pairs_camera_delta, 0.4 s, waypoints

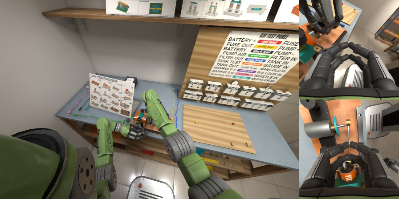R 30 175 779, 11 76 64, -38 63 -67, 0, tips 18 -7 146, 18 8 146, -18 6 145, -18 -5 145. L -53 234 718, 92 31 24, 5 51 -86, 0, tips 18 5 146, 18 -8 146, -18 -7 146, -18 6 146. Base. Camera 768, 0 -67 -74

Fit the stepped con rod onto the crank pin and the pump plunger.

R: position x=-3 y=+0 z=+1 rotation rx=+3.4 ry=+0.4 rz=-1.7 thumb thumb_x=+0 thumb_y=+9 thumb_z=-5 index index_x=+0 index_y=-13 index_z=-7 middle middle_x=+0 middle_y=-11 middle_z=-6 ring ring_x=+0 ring_y=+11 ring_z=-5 | L: position x=+0 y=+0 z=+0 thumb thumb_x=+0 thumb_y=-2 thumb_z=-1 index index_x=+0 index_y=+3 index_z=-1 middle middle_x=+0 middle_y=+4 middle_z=-2 ring ring_x=+0 ring_y=-4 ring_z=-2 | base forward=+0 left=+0 turn_left=+0.0
